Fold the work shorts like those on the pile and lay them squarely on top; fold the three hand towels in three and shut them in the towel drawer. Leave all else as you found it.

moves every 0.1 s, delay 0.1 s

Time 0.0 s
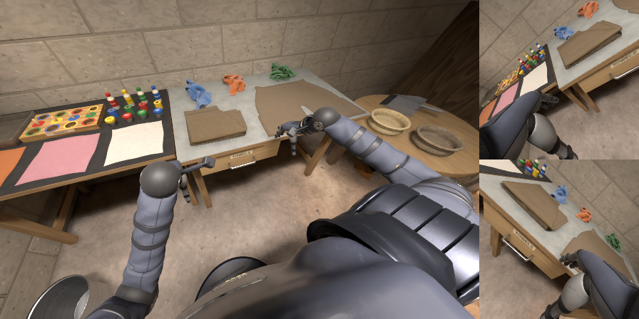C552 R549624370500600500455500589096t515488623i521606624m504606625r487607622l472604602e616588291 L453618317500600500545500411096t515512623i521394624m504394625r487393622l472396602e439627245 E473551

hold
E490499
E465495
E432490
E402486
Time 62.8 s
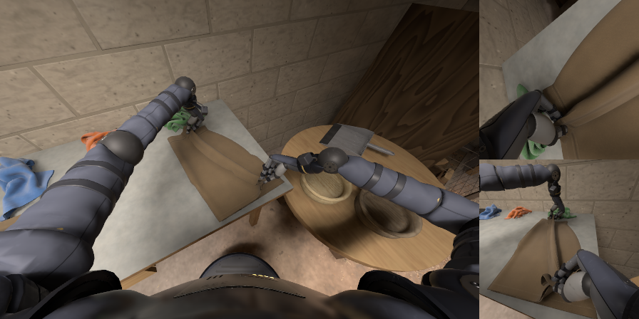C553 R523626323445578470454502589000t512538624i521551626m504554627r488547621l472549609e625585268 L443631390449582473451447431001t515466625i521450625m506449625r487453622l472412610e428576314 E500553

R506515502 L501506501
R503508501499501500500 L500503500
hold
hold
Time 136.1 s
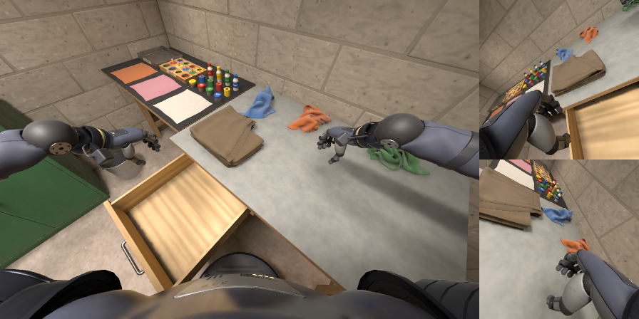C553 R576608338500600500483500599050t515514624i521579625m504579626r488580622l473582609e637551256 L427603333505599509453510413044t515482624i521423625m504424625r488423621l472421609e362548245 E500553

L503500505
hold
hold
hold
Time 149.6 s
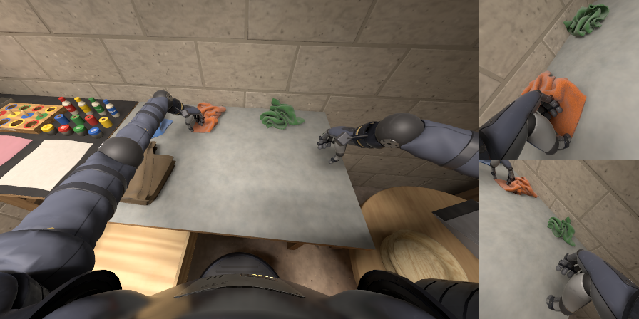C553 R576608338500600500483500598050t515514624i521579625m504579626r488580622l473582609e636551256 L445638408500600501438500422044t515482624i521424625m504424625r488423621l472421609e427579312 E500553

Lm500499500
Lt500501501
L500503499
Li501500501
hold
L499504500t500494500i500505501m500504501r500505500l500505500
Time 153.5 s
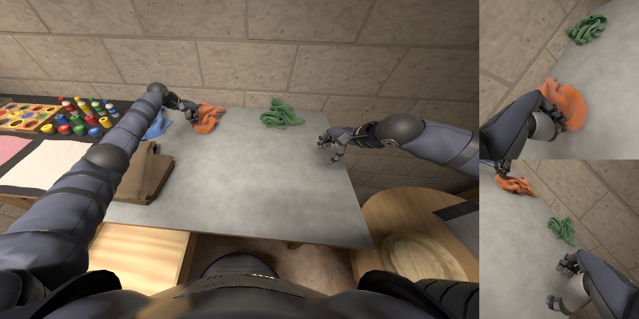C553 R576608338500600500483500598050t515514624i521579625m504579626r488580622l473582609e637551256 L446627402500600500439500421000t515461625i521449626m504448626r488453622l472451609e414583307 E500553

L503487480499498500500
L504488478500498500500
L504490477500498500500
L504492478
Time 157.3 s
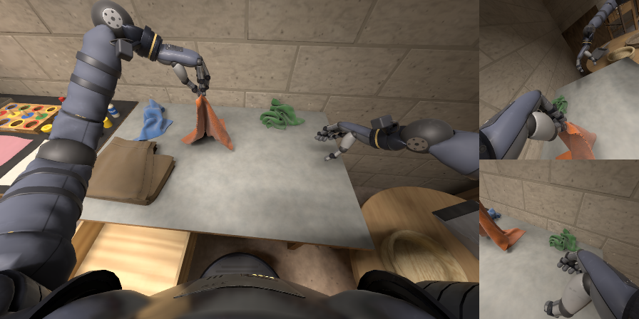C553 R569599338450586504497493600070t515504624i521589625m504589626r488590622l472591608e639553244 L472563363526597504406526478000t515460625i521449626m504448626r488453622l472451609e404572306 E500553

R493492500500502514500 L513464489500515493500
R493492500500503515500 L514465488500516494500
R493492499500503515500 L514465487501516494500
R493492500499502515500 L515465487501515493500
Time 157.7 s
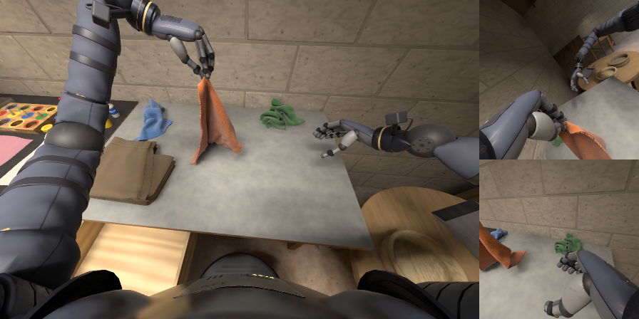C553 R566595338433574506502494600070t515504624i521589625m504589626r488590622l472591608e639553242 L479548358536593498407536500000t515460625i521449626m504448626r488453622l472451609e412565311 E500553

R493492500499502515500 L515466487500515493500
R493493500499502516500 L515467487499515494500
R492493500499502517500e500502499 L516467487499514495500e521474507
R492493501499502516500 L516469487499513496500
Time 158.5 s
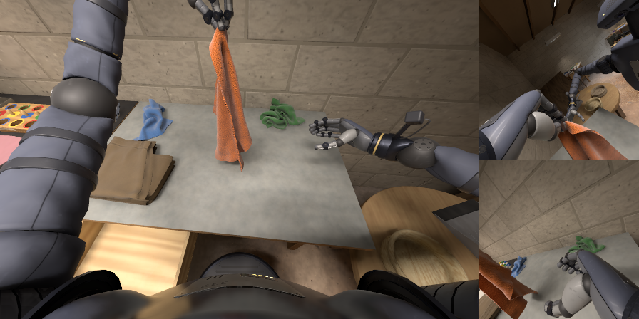C553 R559588338408538509509499600070t515504624i521589625m504589626r488590622l472591608e639554242 L491521346545587480420549535000t515460625i521449626m504448626r488453622l472451609e428546317 E500553

Le500497500
L499500500500500500500
hold
hold
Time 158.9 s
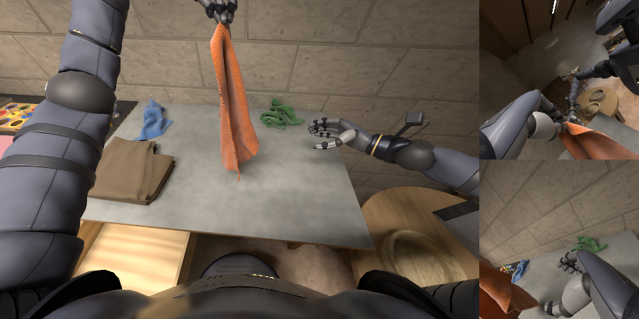C553 R558587338407535509509500600070t515504624i521589625m504589626r488590622l472591608e639554242 L493519345545586478422550537000t515460625i521449626m504448626r488453622l472451609e429543317 E500553

hold
hold
hold
hold
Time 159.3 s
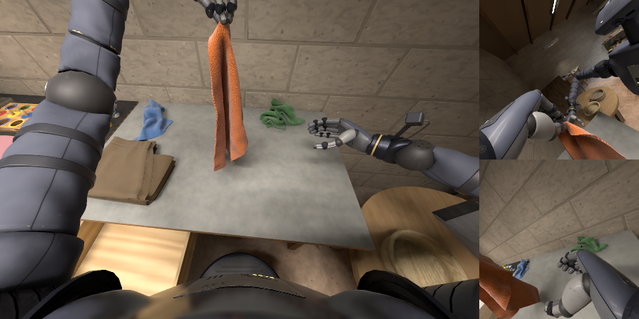C553 R558587338407535509509500600070t515504624i521589625m504589626r488590622l472591608e639554242 L492519345545586478422550537000t515460625i521449626m504448626r488453622l472451609e429543317 E500553

hold
hold
hold
hold
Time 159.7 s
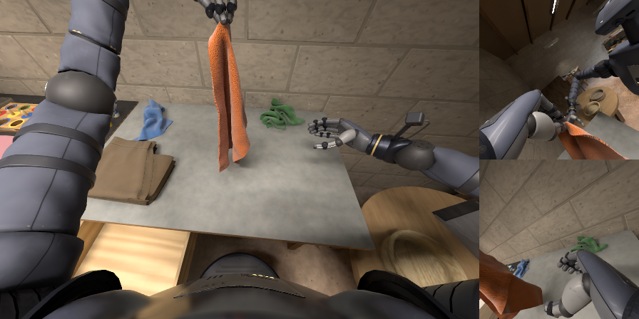C553 R558587338407535509509500600070t515504624i521589625m504589626r488590622l472591608e639554242 L492519345545586478422550537000t515460625i521449626m504448626r488453622l472451609e429543317 E500553

hold
hold
hold
hold
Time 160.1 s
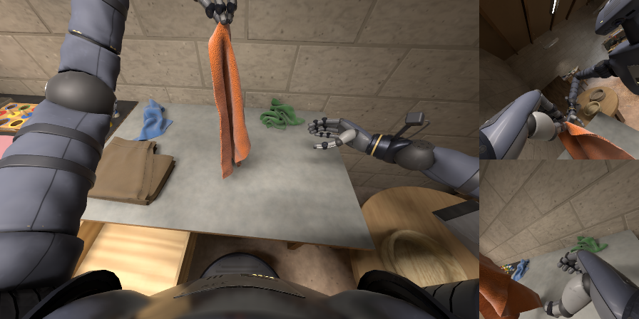C553 R558587338407535509509500600070t515504624i521589625m504589626r488590622l472591608e639554242 L492519345545586478422550537000t515460625i521449626m504448626r488453622l472451609e429544317 E500553

hold
hold
hold
hold
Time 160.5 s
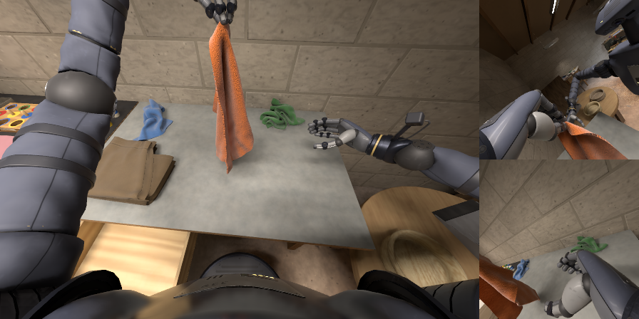C553 R558587338407535509509500600070t515504624i521589625m504589626r488590622l472591608e639554242 L492519345545586478422550537000t515460625i521449626m504448626r488453622l472451609e429543317 E500553

hold
hold
hold
hold
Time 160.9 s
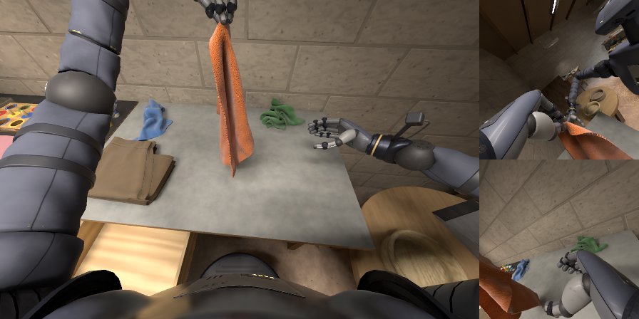C553 R558587338407535509509500600070t515504624i521589625m504589626r488590622l472591608e639554242 L492519345545586478422550537000t515460625i521449626m504448626r488453622l472451609e429543317 E500553

hold
hold
hold
hold
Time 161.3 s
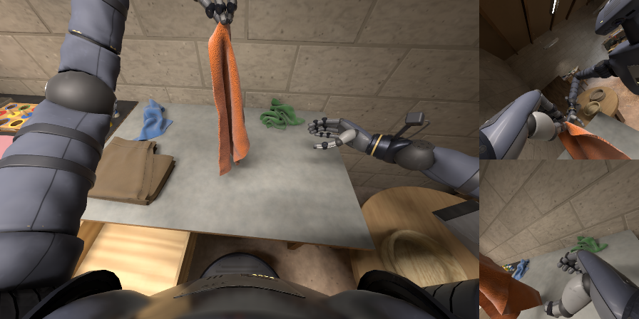C553 R558587338407535509509500600070t515504624i521589625m504589626r488590622l472591608e639554242 L492519345545586478422550537000t515460625i521449626m504448626r488453622l472451609e429543317 E500553

hold
hold
hold
hold
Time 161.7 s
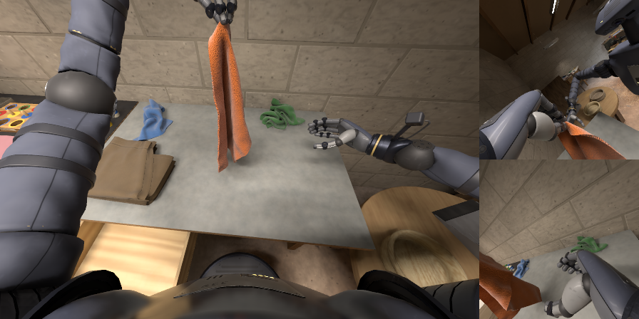C553 R558587338407535509509500600070t515504624i521589625m504589626r488590622l472591608e639554242 L492519345545586478422550537000t515460625i521449626m504448626r488453622l472451609e429543317 E500553

hold
hold
hold
hold
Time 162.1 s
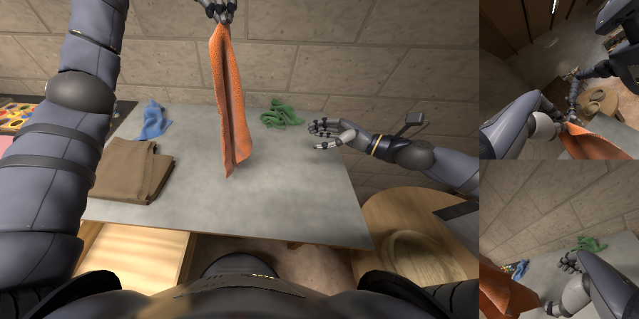C553 R558587338407535509509500600070t515504624i521589625m504589626r488590622l472591608e639554242 L492519345545586478422550537000t515460625i521449626m504448626r488453622l472451609e429543317 E500553

hold
hold
hold
hold
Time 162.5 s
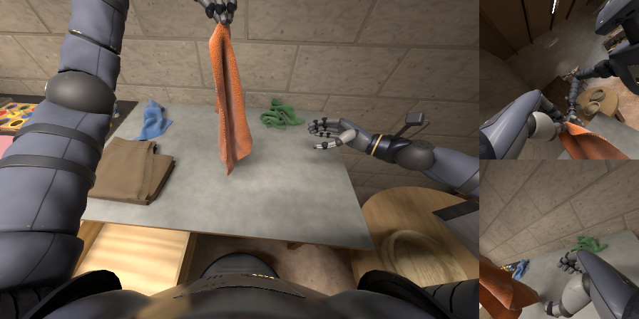C553 R558587338407535509509500600070t515504624i521589625m504589626r488590622l472591608e639554242 L492519345545586478422550537000t515460625i521449626m504448626r488453622l472451609e429543317 E500553

hold
hold
hold
hold
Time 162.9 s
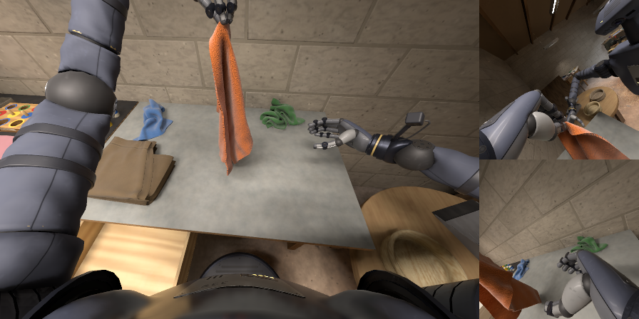C553 R558587338407535509509500600070t515504624i521589625m504589626r488590622l472591608e639554242 L492519345545586478422550537000t515460625i521449626m504448626r488453622l472451609e429543317 E500553

hold
hold
hold
hold
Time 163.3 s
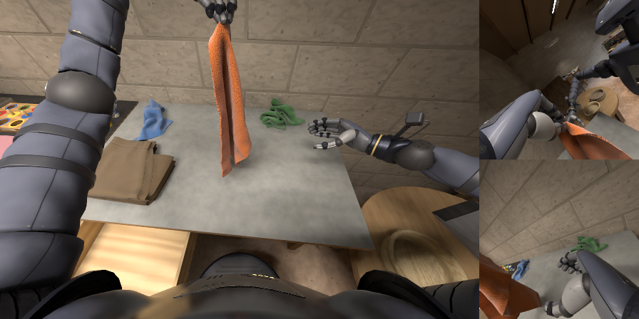C553 R558587338407535509509500600070t515504624i521589625m504589626r488590622l472591608e639554242 L492519345545586478422550537000t515460625i521449626m504448626r488453622l472451609e429543317 E500553

hold
hold
hold
hold
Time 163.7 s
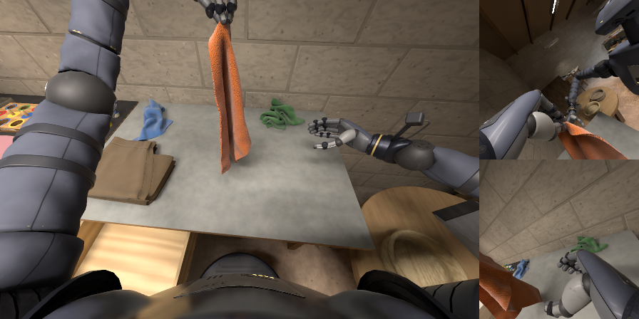C553 R558587338407535509509500600070t515504624i521589625m504589626r488590622l472591608e639554242 L492519345545586478422550537000t515460625i521449626m504448626r488453622l472451609e429543317 E500553

hold
hold
hold
hold
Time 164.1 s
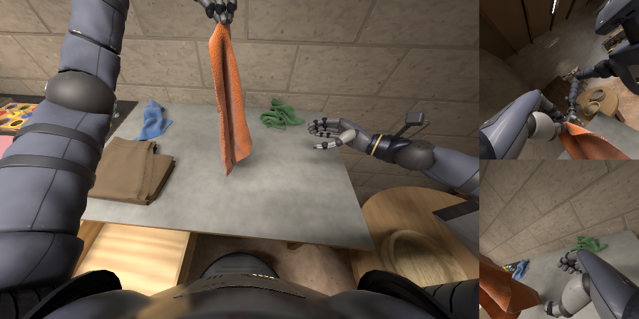C553 R558587338407535509509500600070t515504624i521589625m504589626r488590622l472591608e639554242 L492519345545586478422550537000t515460625i521449626m504448626r488453622l472451609e429543317 E500553

hold
hold
hold
hold
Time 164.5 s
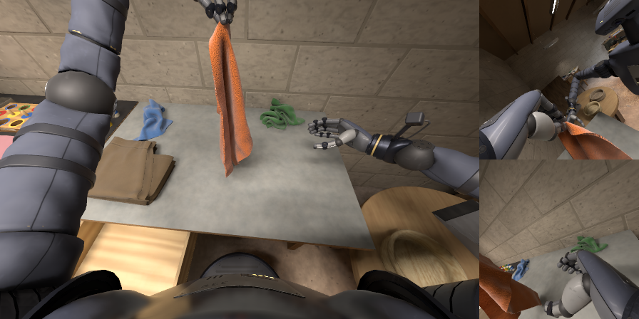C553 R558587338407535509509500600070t515504624i521589625m504589626r488590622l472591608e639554242 L492519345545586478422550537000t515460625i521449626m504448626r488453622l472451609e429543317 E500553

hold
hold
hold
hold
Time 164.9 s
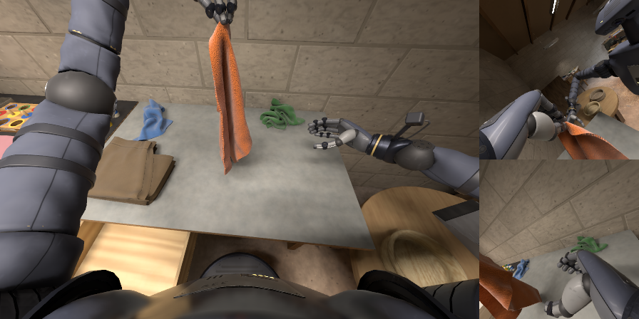C553 R558587338407535509509500600070t515504624i521589625m504589626r488590622l472591608e639554242 L492519345545586478422550537000t515460625i521449626m504448626r488453622l472451609e429543317 E500553

hold
hold
hold
hold
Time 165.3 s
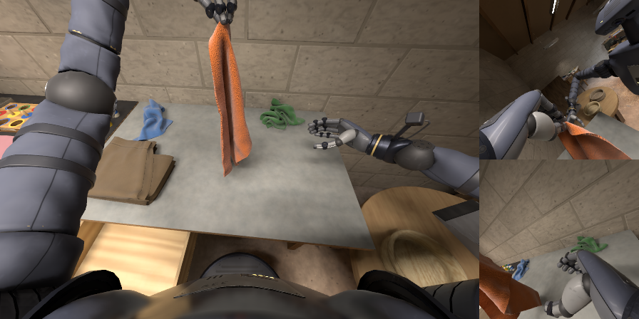C553 R558587338407535509509500600070t515504624i521589625m504589626r488590622l472591608e639554242 L492519345545586478422550537000t515460625i521449626m504448626r488453622l472451609e429543317 E500553

hold
hold
hold
hold
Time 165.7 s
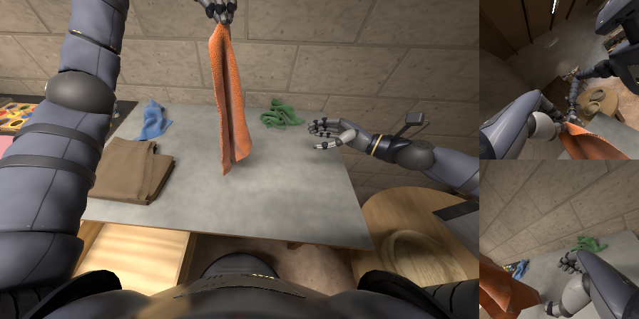C553 R558587338407535509509500600070t515504624i521589625m504589626r488590622l472591608e639554242 L492519345545586478422550537000t515460625i521449626m504448626r488453622l472451609e429543317 E500553

hold
hold
hold
hold
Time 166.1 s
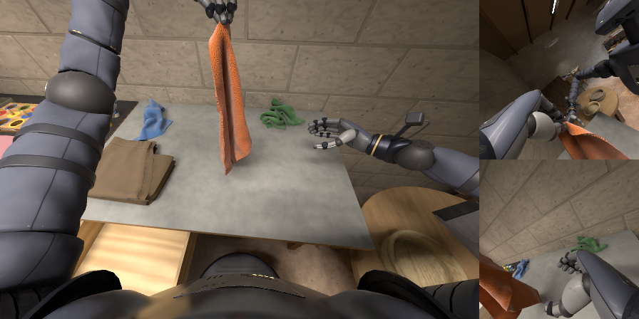C553 R558587338407535509509500600070t515504624i521589625m504589626r488590622l472591608e639554242 L492519345545586478422550537000t515460625i521449626m504448626r488453622l472451609e429543317 E500553

hold
hold
hold
hold
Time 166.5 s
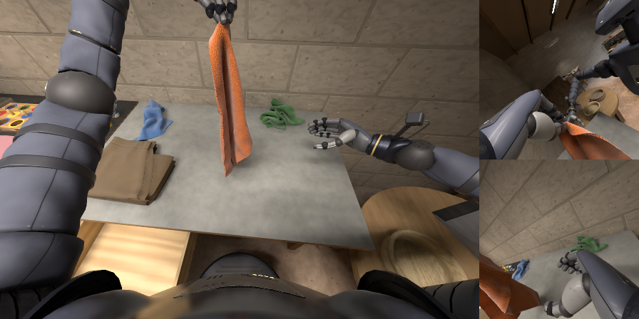C553 R558587338407535509509500600070t515504624i521589625m504589626r488590622l472591608e639554242 L492519345545586478422550537000t515460625i521449626m504448626r488453622l472451609e429543317 E500553

hold
hold
hold
hold
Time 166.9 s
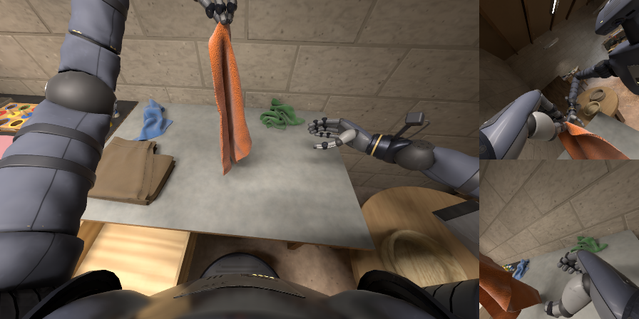C553 R558587338407535509509500600070t515504624i521589625m504589626r488590622l472591608e639554242 L492519345545586478422550537000t515460625i521449626m504448626r488453622l472451609e429543317 E500553

hold
hold
hold
hold
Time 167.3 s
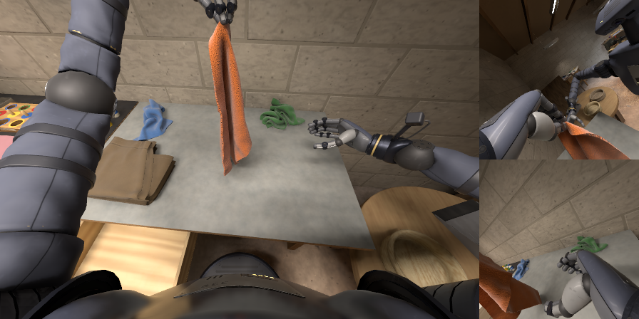C553 R558587338407535509509500600070t515504624i521589625m504589626r488590622l472591608e639554242 L492519345545586478422550537000t515460625i521449626m504448626r488453622l472451609e429543317 E500553

hold
hold
hold
hold
